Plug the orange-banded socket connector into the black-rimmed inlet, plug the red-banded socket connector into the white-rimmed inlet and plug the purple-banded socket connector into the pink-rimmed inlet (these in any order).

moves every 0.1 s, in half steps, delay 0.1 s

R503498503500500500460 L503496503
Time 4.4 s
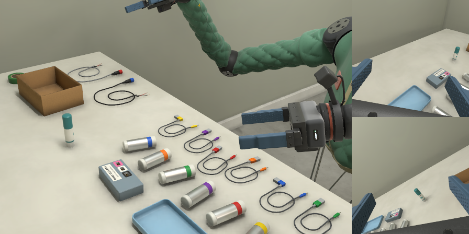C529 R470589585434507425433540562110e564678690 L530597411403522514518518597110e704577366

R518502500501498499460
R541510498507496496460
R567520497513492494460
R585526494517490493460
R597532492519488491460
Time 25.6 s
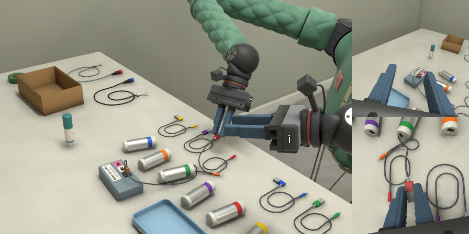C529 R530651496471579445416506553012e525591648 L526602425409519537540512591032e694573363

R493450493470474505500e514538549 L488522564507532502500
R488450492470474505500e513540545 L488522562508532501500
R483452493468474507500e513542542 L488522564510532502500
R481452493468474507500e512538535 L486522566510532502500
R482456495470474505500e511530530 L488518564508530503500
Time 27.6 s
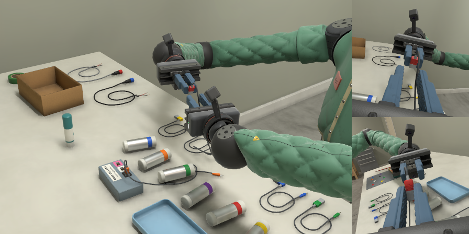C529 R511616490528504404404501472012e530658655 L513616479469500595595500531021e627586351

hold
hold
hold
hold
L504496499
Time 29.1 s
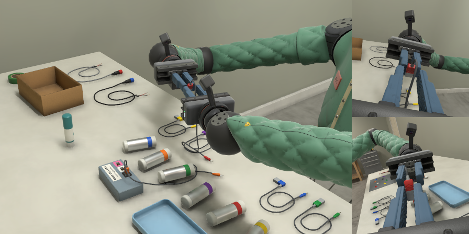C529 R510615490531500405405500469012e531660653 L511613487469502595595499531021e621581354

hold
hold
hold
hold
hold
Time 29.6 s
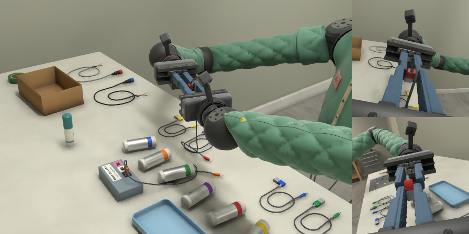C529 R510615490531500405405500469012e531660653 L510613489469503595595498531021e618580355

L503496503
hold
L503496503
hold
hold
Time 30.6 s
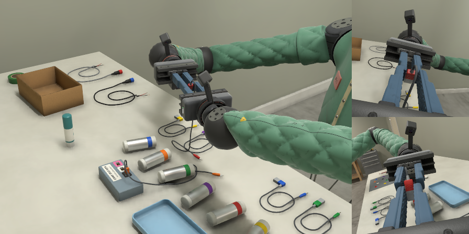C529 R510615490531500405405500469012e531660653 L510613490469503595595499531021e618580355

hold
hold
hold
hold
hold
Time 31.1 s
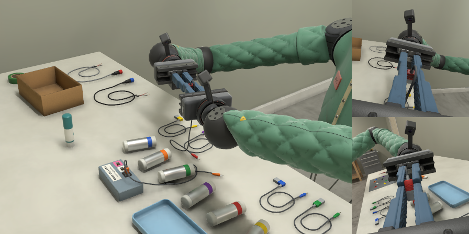C529 R510615490531500405405500469012e531660653 L510613490469503595595499531012e618579355

hold
hold
R504498502501500501515
hold
hold
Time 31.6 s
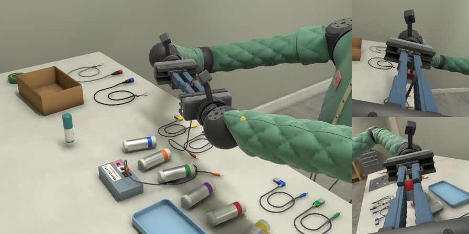C529 R510615490531500405405500469012e531660653 L510613490469503595595499531012e618580355

L504496502500500500500
hold
R501496501
hold
hold
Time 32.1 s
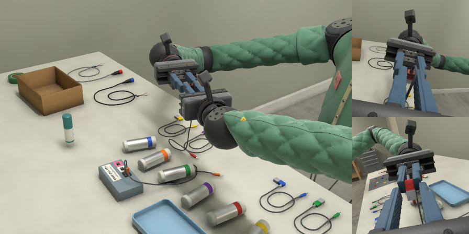C529 R510615490531501405405500469027e531659653 L510613490469503595595499531012e618580355

R496498520 L501500483e501494501
R491498538 L498502464499496499500e516500497
R487500549507502499500 L490504461499486496500e522512491
R490502546517506495500 L482506473496474493500e516520491
R489504542526508493500 L474510480496468490500e509524492
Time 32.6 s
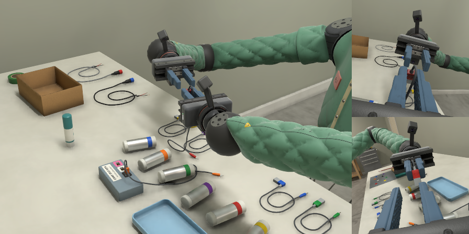C529 R507616497530504405405502470027e532659658 L508614483463504593593497537012e622581353

R492506536533510492500 L471510485496468490500e501528492
R492508534536510492500 L470510487495470491500e492540491
R491508535536512492500 L470510487495470491500e489546491
R492508531530510492500 L475510487496472493500
R495504528527508495500 L479508492496476493500
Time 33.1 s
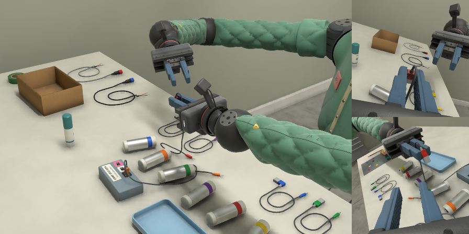C529 R505618506522528407403516482027e534635671 L500618479440511579579492561012e624590351

R496504525524506494500 L482506492498480494500
R497504524523506496500 L483506493498480494500
R496506525523508496500 L484506490498478494500
R495504528526508496500 L481504490498478494500e477512501
R497506532529510493500 L475506490496474493500e468490507
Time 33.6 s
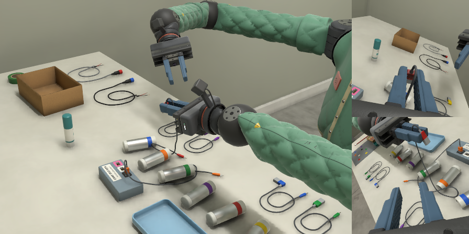C529 R503620512518546413403524492027e535619676 L495620477427517566565489575012e621603349

R498506537533510492500 L474508491498470491500e462476512
R495510539536510492500 L471512491496468490500e455478513
R495508539537510491500 L471510491495468491500e451472517
R495506539536512492500 L472510490495468491500
R496508541536512492500 L474510491496468493500
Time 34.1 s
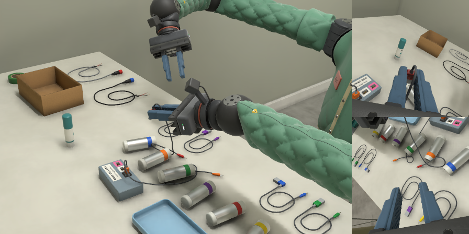C529 R501623521516569429405531509027e538601677 L487624474414525545543487590012e614599351

R497504542536512492500 L474510491496468490500
R496506541536510492500 L474512491496470490500
R496506541536510492500e499446477 L475514490496470490500e440440537
R496506541536512492500e499448474 L475516490495468491500
R497502542536512492500e497452473 L478514490495468491500
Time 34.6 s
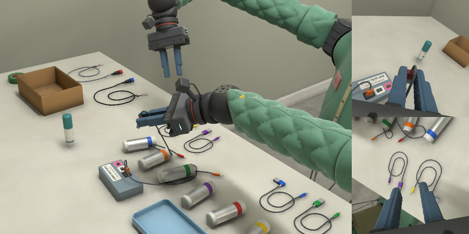C529 R500625532515587452410532529027e539587674 L479628471408533519516487598012e601588357

R497504542535510491500e495460470 L478516490496468490500
R497502542535510491500 L478516490496468490500
R497504542536512492500 L481520490494468490500
R497502542536512492500 L485522492494468490500
R497502542536510492500 L485520492496468490500
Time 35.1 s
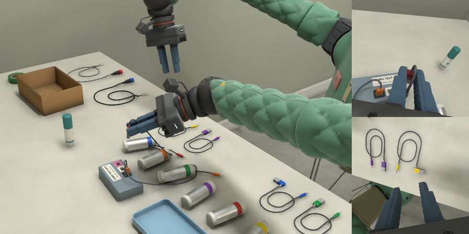C529 R498627542519596479416527547027e540574669 L473633468409541491487491599012e587576368

R499502544537510491500 L488522492496468490500e435456560
R499502541536510492500 L491524492495470491500e438446568
R499500541536512492500 L492526494495468491500e436452570
R497498542536512492500 L495526494496468490500
R497498542535510491500 L498530494496470490500
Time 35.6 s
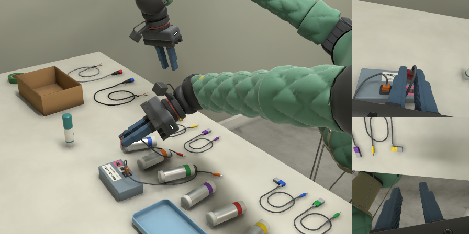C529 R497628552525597505422517561027e540566662 L470640466418547468462496592012e572565382

R499500541536510489500e488478457 L498532494496474493500
R500500540536510492500e496464450 L500532497499484496500
R499496538534510494500e502450445 L503530500
R501494526523506496500e500468460 L503518500
Re494492478
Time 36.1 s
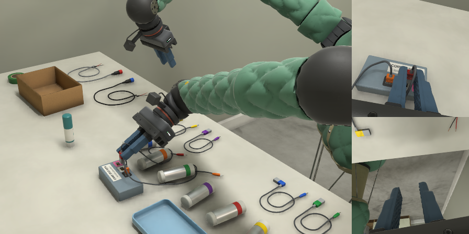C529 R496628563535587533430501572027e541556652 L469649465428551453446500584012e563564390

hold
L501496504
hold
hold
R503498500
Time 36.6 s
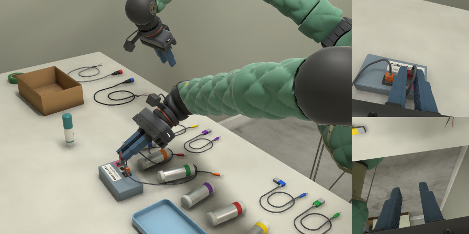C529 R496628563536587535430500572027e541554650 L469650465428551454446500584012e562564391

R503500500
hold
hold
hold
hold
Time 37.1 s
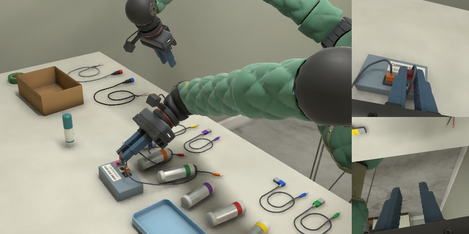C529 R496628563536587535430500572027e541554650 L469650465428551454446500584012e562564391

hold
L503502500499500499500
L503506497
L503506497
L501506499
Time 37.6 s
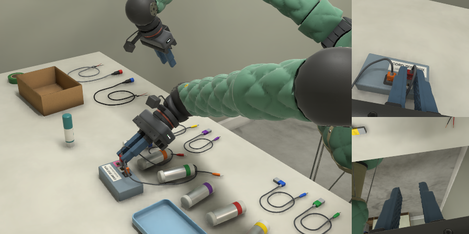C529 R496628563536587535430500572027e541554650 L469651464428551453446501584012e562565391

L503504500
L503504503
L503502503
L501502501
L503504500
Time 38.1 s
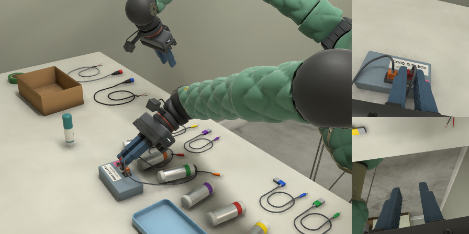C529 R496628563536587535430500572027e541554650 L469653464428551453446500584012e562565391

L503504500
hold
hold
L501504501
L501508501
L501512501
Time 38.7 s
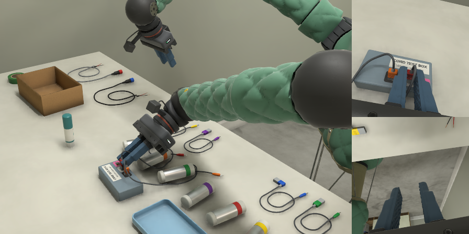C529 R496628563536587535430500572027e541554650 L469654464428551453446500584012e561566391

L501514501
R501498501 L503516500
L503516500e489520499
L503512500
L503512500
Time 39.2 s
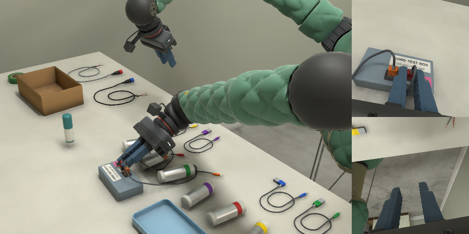C529 R496628563536587535430500572027e541554650 L469655464427550453446500584012e560567391

hold
hold
L501508501
L501502501
L501498501
L501496501
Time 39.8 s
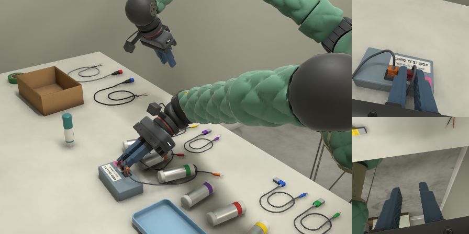C529 R496628563536587535430500572027e541554650 L469655464428551453446500584012e560567391

hold
hold
L504496502500500500510
L504496502500500500504
hold
L501496501
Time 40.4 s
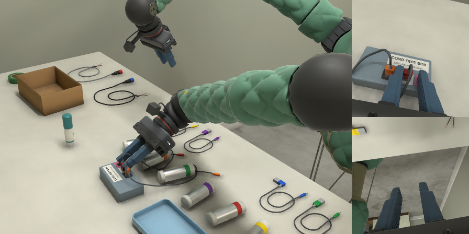C529 R496628563536587535430500572027e541554650 L469655464428552453446501584022e561567391

hold
hold
hold
hold
hold
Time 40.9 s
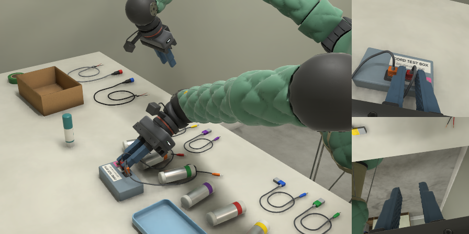C529 R496628563536587535430500572027e541554650 L469655464428552453446501584016e561567391

hold
hold
hold
R512502487 L514486509
R523508469 L524472519
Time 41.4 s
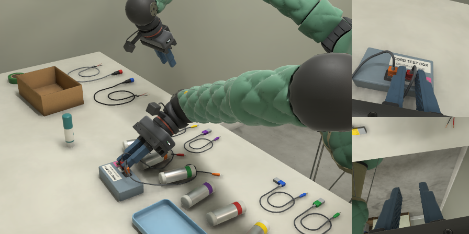C529 R496628563536587535430500572027e541554650 L469655464428552453446501584016e561567391

R534514454 L532452525500502500500
R539516447 L534436523500506500500e517482495
R545518439 L532416509500508500500e540478478
R545518433e479506446 L530412489500510500500e558482462
R545520433e478506445 L528422459500512500500e577498440
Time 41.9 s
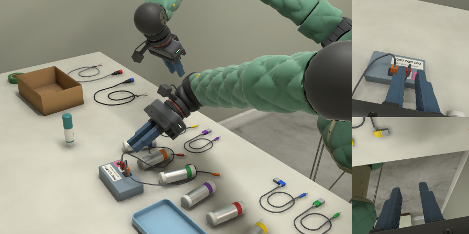C529 R504632551536587535430500572027e538554642 L476643468427552456449500586016e567561389

R545520433e478510445 L531442432500514500500e593524421
R545520433e478512445 L529458413500512500500e602546410
R545522433e478514442 L530468407500512500500e608562410
R544526438e478516442 L527470407500512500500e607576416
R542534442499502499500e477522443 L527472410499512501500e607588422
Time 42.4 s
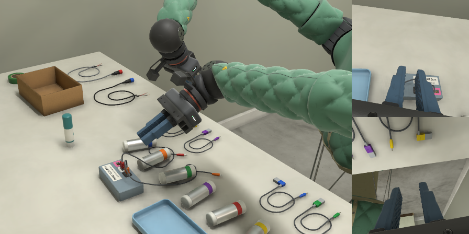C529 R515638533536587535430500572027e534553629 L484629450422552465459500591016e593568368

R537544451e475528447 L527472410499512501500e606600430
R531554459e475534450 L528474408500512500500e604612437
R523556472 L526474415500512500500e595612451
R512552484 L523478426500510500500e576604465
R506544495 L519480443499508501500e555588478
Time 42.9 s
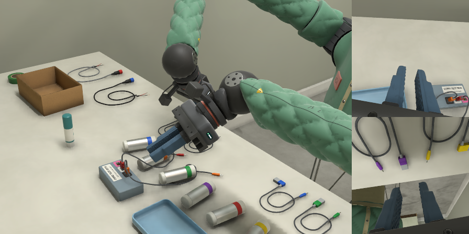C529 R524650521536586535431500572027e529558617 L490623427419552474469500595016e622594350

R503532500 L512484460499506501500e536566487
R503516503499500501500 L508490479
L505494493500500500500
hold
R501496501
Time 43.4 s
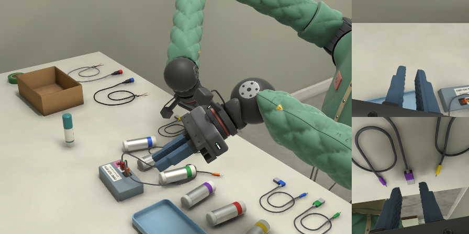C529 R524658520536587534431500572027e527562616 L493620417417552477474501596016e631609347

hold
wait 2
R501496504
hold
hold
L501496501
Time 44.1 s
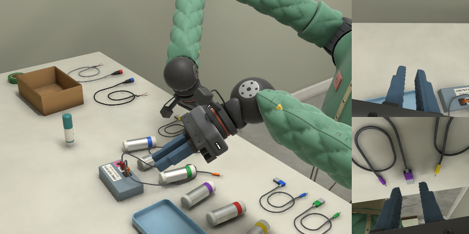C529 R524657520536587534431500572027e527562616 L493620417418552477473500596016e631609347

hold
R501506501
R501524501500504500500
R501532501 L503496503
R500528500
R500516500
